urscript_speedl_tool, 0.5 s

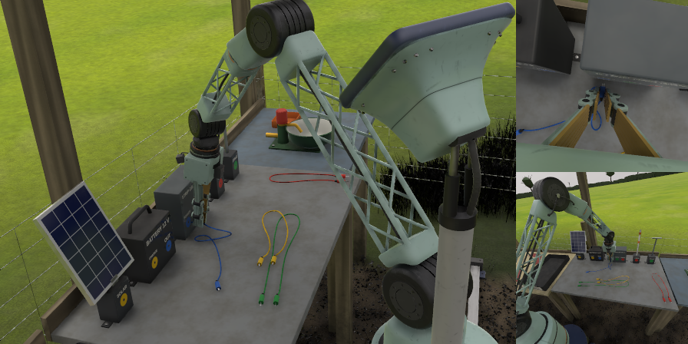R -253 968 1657, -18 98 6, 32 0 95, 12. Base. Camera 1858, -3 44 90, 100 7 0

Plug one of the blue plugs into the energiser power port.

speedl(in_tool([0.026, -0.001, 0.007, 0.00, 0.00, 0.02]), a=5)
rq_move(255)
set_base([0.000, 0.000, 0.000])
